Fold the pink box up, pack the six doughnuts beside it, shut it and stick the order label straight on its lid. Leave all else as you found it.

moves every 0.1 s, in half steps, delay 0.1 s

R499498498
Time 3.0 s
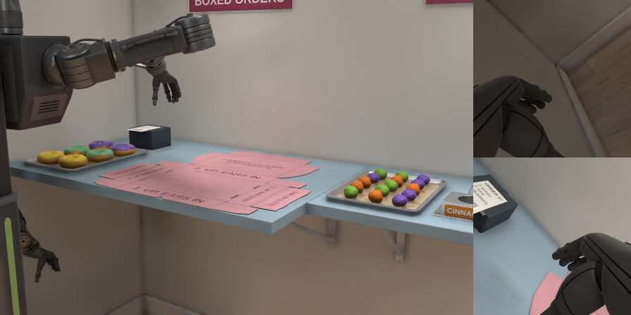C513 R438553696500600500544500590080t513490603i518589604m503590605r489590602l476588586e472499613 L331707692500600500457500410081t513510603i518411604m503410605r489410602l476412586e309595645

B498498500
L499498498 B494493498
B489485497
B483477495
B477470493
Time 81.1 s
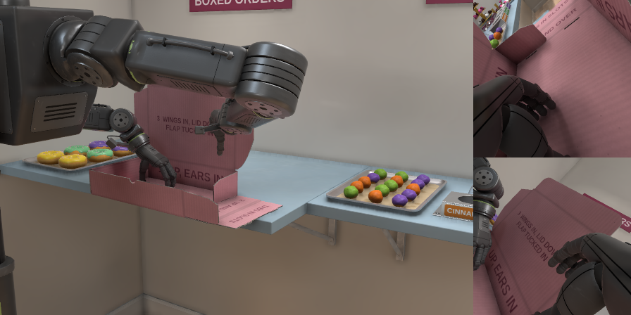C513 R488564563490584554483445582060t512503605i518575606m503576605r490576602l477577591e512516452 L444601602501600501406501534061t513497605i518424605m503423605r490424602l477423591e350546607

R485564447454504501500e499490496 Lm500501501
R473560442454496504500e500490497
R466554440457490507500e501490494 Lt505493500
R460544439462486508500e500490497
R460534445468484508500 Lm501501501
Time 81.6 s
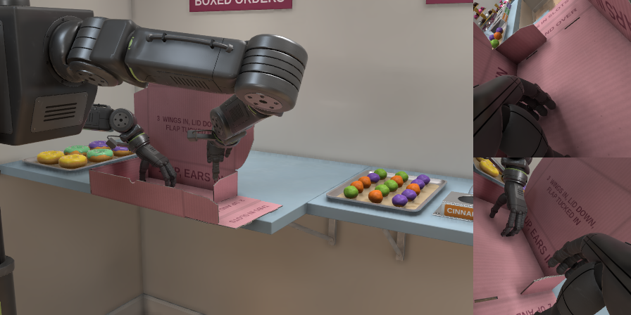C513 R485576551489595528485471595060t512503605i518575606m503576605r490576602l477577591e512514451 L444601602501600501406501534061t513498605i518424605m503423605r490424602l477423591e350546607

R462522454474484509500 Lm501502501
R468516464479486509500 Lt504492501
R477508475485490507500
R487504487
hold
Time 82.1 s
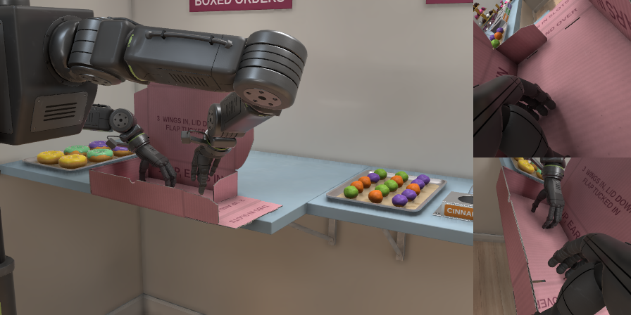C513 R477581541481598508476488596060t512503605i518575606m503576605r490576602l477577591e511513450 L444601602502600500406501534062t513498604i518424605m503423605r490424602l477423591e349546607

R497500500 Lm500503501
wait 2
Lt503491501
hold
R495498504 Lm501503501
Lm501504501
hold
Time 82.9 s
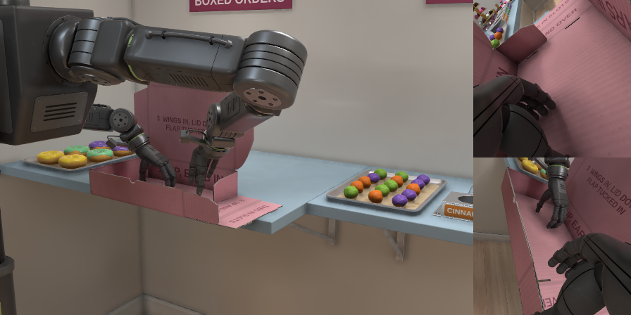C513 R476581540480598506476489596060t512503605i518575606m503576605r490576602l477577591e511513450 L444601602501600501406501534061t513498605i518424605m503423605r490424602l477423591e349546607

hold
hold
R497534500501508489500 L493518498
R497566500502516477500 L493516498t503490500
R497574505505518472500
R503558516508514475500 Lm501505500
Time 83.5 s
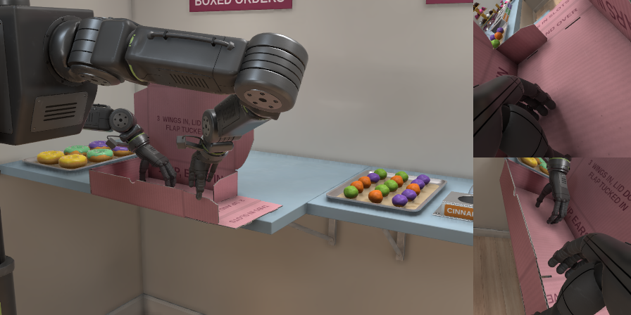C513 R476586540486599507479490597060t512503605i518575606m503576605r490576602l477577591e512515452 L444601602502600500406501534061t513497605i518424605m503423606r490424602l477423591e349546607

R521534545507500484500e513526547 Lt502491500
R540518573506486492500e521510566
R539504597506476498500e523506587
R521496607506476501500e522502596 Lt503491501
R492494606503482500500e516510604 Lm500504500
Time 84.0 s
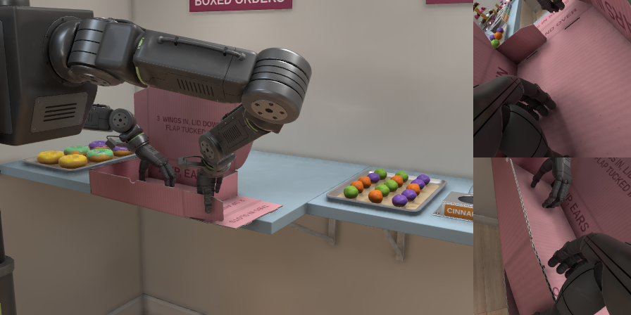C513 R482595551496599511476488596060t513503605i518575606m503576605r490576602l477577591e515520463 L444601602502600500406501534060t512497604i518424605m504425605r490424602l477423591e349547607

R468494599502488499500
R442496584497496497500
R424500568495502497500
R407502548492508496500l500499500
R401504531493512498500t500506500i499497500m500498500r500495500l500495501 Lm500501500
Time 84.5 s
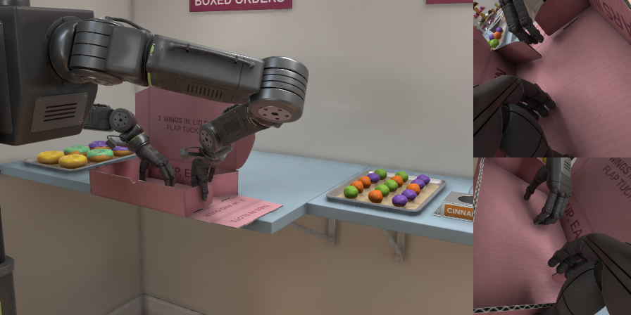C513 R473594572496599510468490594061t512502605i518575606m503576605r490576602l477577591e516527487 L444601602501600501406501534059t512497605i518424605m504426605r490424602l477423591e349546607

R402504504493512498500t501512500i499494500m500497500r500499500l500497501 Lm500501501
R409504482493510498500t501500500i500501500m501500500r500501500l499502499e481540537 Lm500500501
R437502477496506498500t501496500m500501500 Lt504492500
R467502486t501492500m500502500l500502499 Lm499500501
R491502495500502500500l500502500
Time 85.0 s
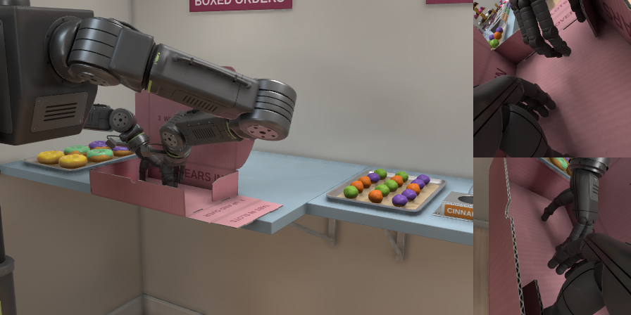C513 R455595572498600505475495597057t512505605i518575606m504575605r490575602l477576591e513535495 L444601602501600500406501534058t512496605i518424605m504426605r490424602l477423591e349546607

R500500500t502496500 Lt504493500
R519488510501498502500t503497499 Lm499499500
R544472518504494502500
R570448509506488501500
R585432489503482500500t501500500 Lt505494501m499499501
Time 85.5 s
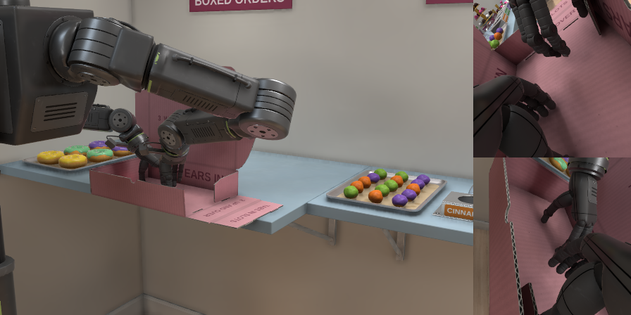C513 R457593573498600506474494596062t513501604i518576606m503576605r490576602l477578591e514533494 L444601602501600500406501534059t512496604i518424605m503425605r490424602l477423591e349546607

R595428468500478500500t500502501
R601434453499476498500t499502501
R604456440500478500500 L496514498
R604478432498480501500t499501500 Lt505494501m500499501
R605498423498484501500
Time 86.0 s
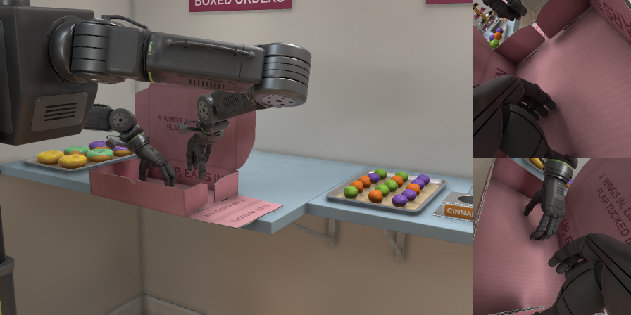C513 R477580567498600507459493591061t513502605i518576606m503576605r490576602l477578591e518516479 L444601602501600500406501534059t512496604i518424605m503425605r490424602l477423591e349546607

R604506416500488500500 Lm500499500
R601510408500488500500 Lt505495500m500498500
R594512404500488500500
R584518401501484502500
R573526400505482503500
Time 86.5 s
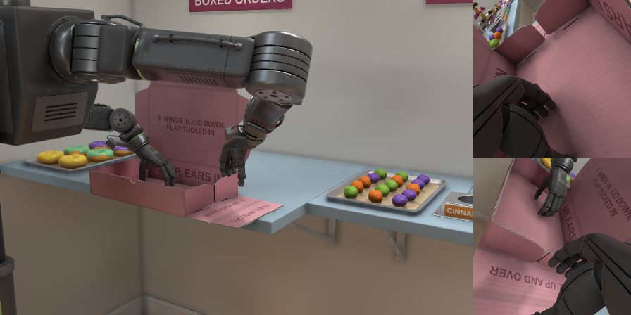C513 R499580548496600507450492587060t513503605i518576606m503576605r490576602l477578591e514513457 L444601602501600500406501534059t512496604i518424605m503425605r490424602l477423591e349546607

R560544400513480510500 Lt505495501
R549560405521480516500
R534564428525484518500 Lt505496501
R521556457521490516500
R511548478517492512500
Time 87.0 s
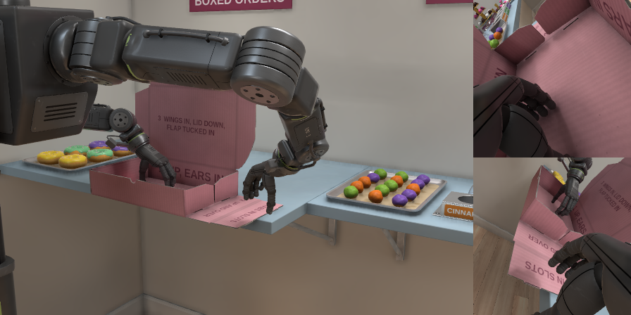C513 R512590528486598516441479578060t513503605i518576606m503576605r490576602l477578591e510512447 L444601602501600501406501534059t512496605i518424605m503425605r490424602l477423591e349546607

R507544486515494511500
R505544491515494511500e505538525 Lm501497500
R505548493513496510500e501554520 Lm501497501
R501554494513496510500e494568515 Lt505496500
R501558494513498510500e490570513
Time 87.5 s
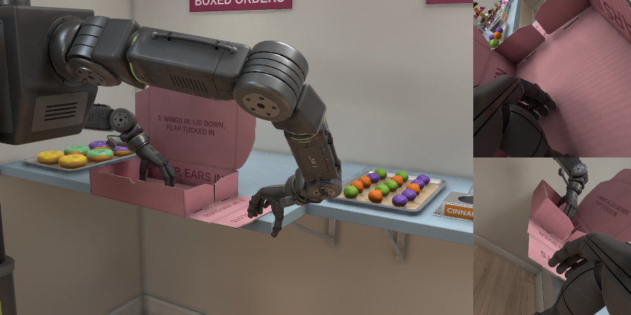C513 R514601524475593528440463570060t513503605i518576606m503576605r490576602l477578591e511521453 L444601602501600501406501534060t513497605i518424605m504424605r490424602l477423591e349546607

R499558496512498511500e487574516
R491566508510500509500e485578523
R478576521509500508500e477588529
R465566537507500505500e475580526 Lm500498500
R455544546e477562516 Lt505497500
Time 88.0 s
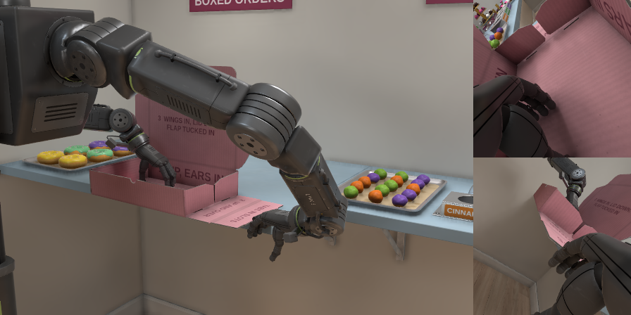C513 R513614525469588535442453566060t513503605i518576606m503576605r490576602l477578591e509535456 L444601602501600500406501534060t513497604i518424605m504424605r490424602l477423591e349547607

R462518539e485534507
Lt505497501m499498501
hold
hold
hold
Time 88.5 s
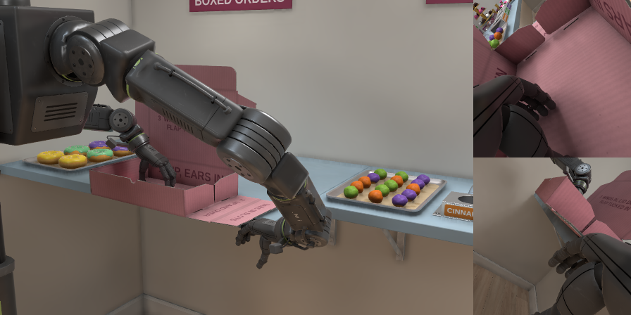C513 R507619532468587536442451566060t513503605i518576606m503576605r490576602l477578591e506543458 L444601602501600500406501534060t512497605i518424605m503425605r490424602l477423591e349546607

R495468507e503488487
R495436512e504474473
R490410516500498500500e506458464
R486404514e506456464
R482404515 Lm500497500
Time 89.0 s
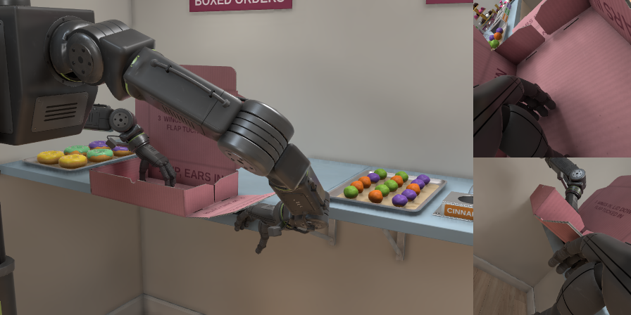C513 R506607534468588536442452565060t513503605i518576606m503575605r490576602l477578591e506537453 L444601602501600500406501534060t512497605i518424605m503425605r490424602l477423591e349546607

R477406516
R470410520
R461414525
R452422532m500502500
R442430540 Lm500497501
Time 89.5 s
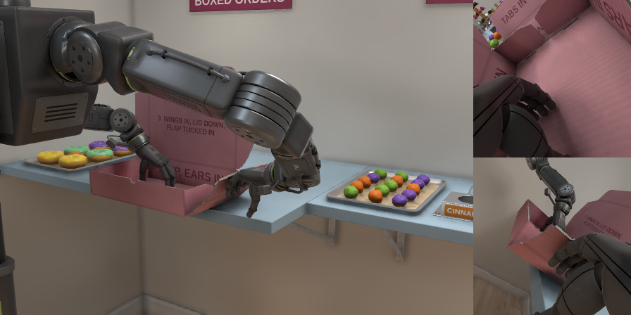C513 R499588539468588536442452565060t513503605i518576606m503575605r490576602l477578591e509526449 L444601602501600500406501534060t512497605i518424605m503424605r490424602l477423591e349547607

R436442545500498500500
R429450549499496498500
R424462553496494495500m500502499 Lt505497500
R422476557495492494500
R424492558488486489500
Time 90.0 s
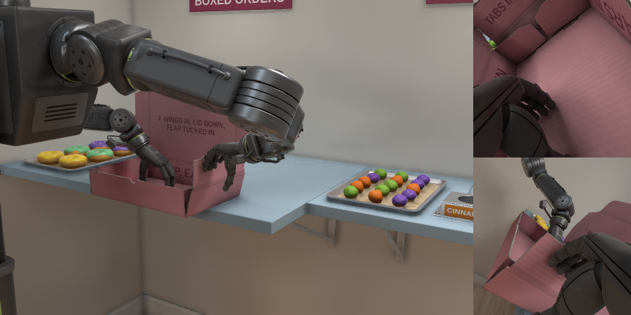C513 R486579548468589533439454565060t513503605i518575606m503575605r490576602l477578591e509526451 L444601602501600500406501534060t513497604i518424605m503424605r490424602l477423591e349547607

R428508557483482483500
R442526549477478475500m500500501
R455542540476478471500i500505500m500499501e508538585
R474560525477480469500i500507500
R490566513480484473500i500507499
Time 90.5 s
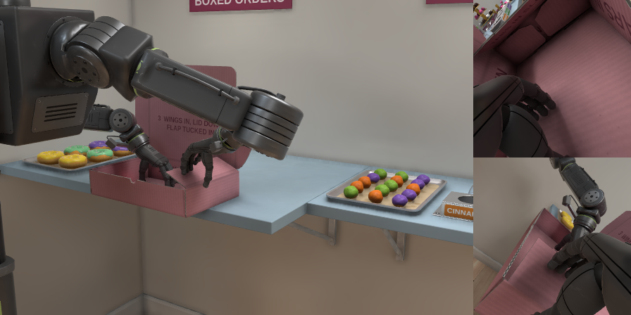C513 R474583558479596517425473560059t513503605i517573606m503575605r490576602l477578591e511536465 L444601602502600500406501534060t513497604i518424605m503424605r490424602l477423591e349547607

R500552503486490480500i500503499
Ri500499500
Lm499498500
Lt505498501
Lm499499500
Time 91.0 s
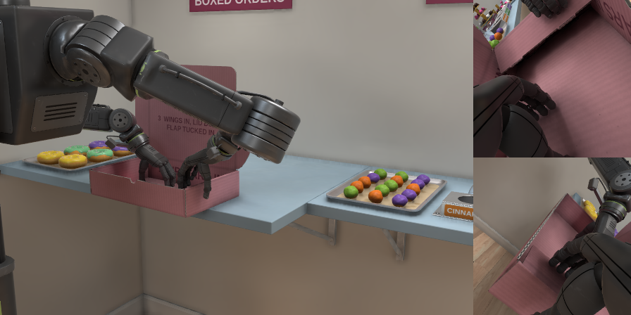C513 R474590559488599508419485557061t513503605i517577605m503577605r490576602l477578591e511539473 L444601602502600500406501534060t513496604i518424605m503423605r490424602l477423591e349546607

Rt500502500i500501500r500498500l500497501
R499508498499500498500t500508500r500492500l500492501 L496520498
R497514500497500497500t500503500i500498500r500496500l500496501 L494522499m500499501
R497518500496502495500t500506500i500495500m500498500 L494524499
R496522501496502495500t500503500i500496500m500498500r500499500 Lm500499501
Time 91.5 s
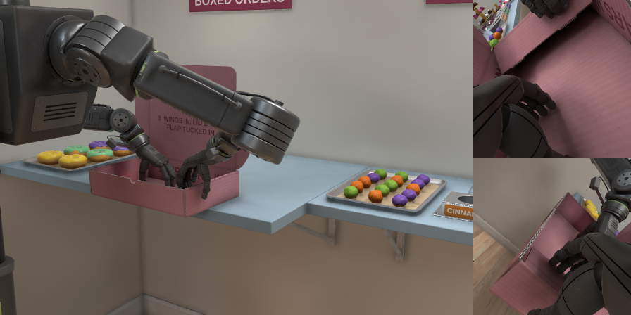C513 R474591559489599508419486557056t513508605i517576605m503577605r490572602l477572592e511540473 L444601602501600501406501534061t513497605i518424605m503424605r490424602l477423591e350546607

R495524504495502494500t500505500i500495500m500495500l500498500
R494528505494500492500t500505500i500494500m500495500l500496500
R495530509492500491500t500505499i500494500m500495500l500496500
R496532511492500491500t500504499i500495500m500496500l500497500
R496530508492500491500r500499500
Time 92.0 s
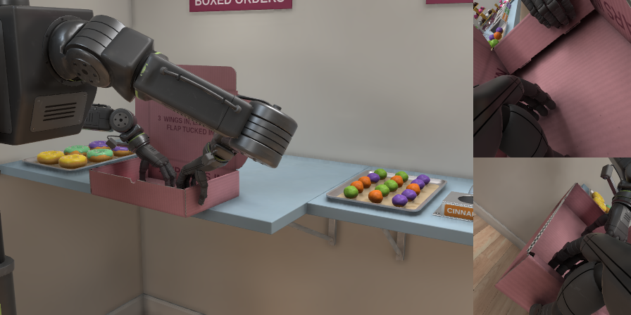C513 R473596560494600505419492558044t513515604i517571605m503571605r490571602l477569592e510542475 L444601602501600501406501534061t513497605i518424605m503424605r490424602l477423591e350546607

R498526504492500491500t500504500i500494500m500495500l500496500
R497520503492500491500t500505500
R497516503494500492500t501507500r500499500l500497500 Lm500499501
Rt501509499i500496500m500497500l500497500
R498506501497500497500t501510499i500496500r500499500
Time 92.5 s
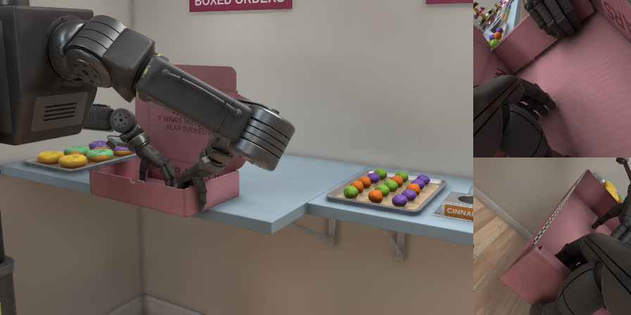C513 R472601561500600500419500558039t513515604i517566605m503567605r490570602l477565592e510544479 L444601602501600501406501534061t513498605i518424605m503424605r490424602l477423591e350546607

Rt500510498i500495500r500498500
Rt500511498m500498500
Rt500507499i500498500m500499500 Lt505496500
Rt500504500i500499500r500499500
Rt501513498i500496500m500498500r500498500 Lt505495501
R498504501499500498500t501517496i500494499m500497499r500497500 Lt505495501
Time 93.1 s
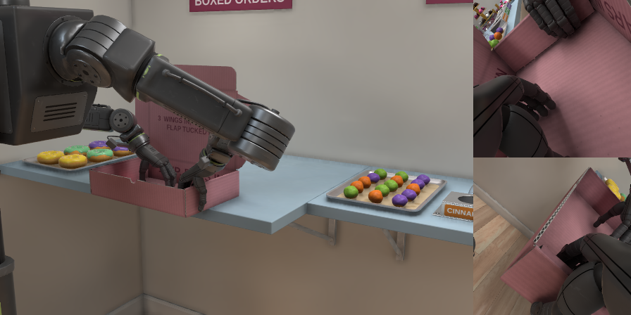C513 R473601560501600499419502558036t513516604i518564605m503565605r490567602l477563592e510544479 L444601602502600501406501534061t513498604i518424605m503424605r490424602l477423591e349547607

hold
R498504501t501517496i500494499r500497499
R498504501499500498500t501517496i500493499r500497499
R500504500t501518495m500498500
R500504500t501522494i499489498m500494500r500498500l500497500 Lt505494501
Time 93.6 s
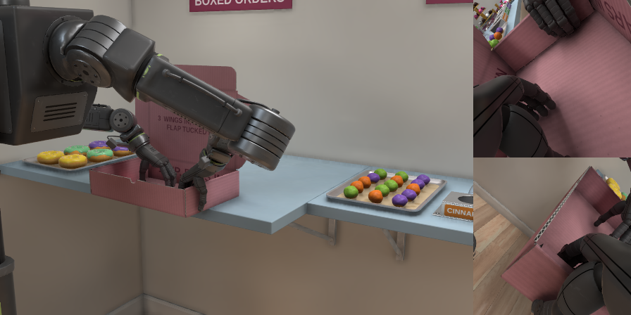C513 R473601560502600499419503558032t513519604i518563605m503564605r490563602l477563592e510544479 L444601602501600501406501534061t513498604i518424605m503424605r490424602l477423591e350546607

R502504499t501523493i499488498m500494499r500498500
R502504499t502523493i499487498m500493499r500498500l500497500
R502502499t502525492i500488498m500493499r500498500l500497500
R503502497t502525491i500486497r500498500
R505504496t502526490i500485496m501492498r500497500l500497500
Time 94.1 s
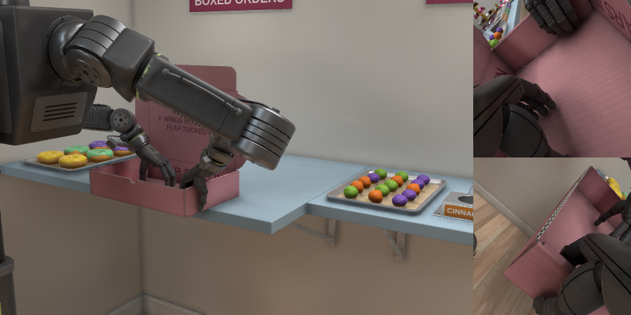C513 R474601560502600498419503558026t513522604i517561605m503561605r490561602l477559592e510543479 L444601602501600501406501534061t513497605i518424605m503424605r490424602l477423591e350546607

R505504496501500502500t502527489i500484496m501491498l500497500
R505502496502500506500t502528489i500483496m501490498r500497500
R506502495504500507500
R508502494505500509500t503529488i499482495m500489497r500496499l500497499
R508502494506500511500t503529487i499481494r500495499 Lt504495500
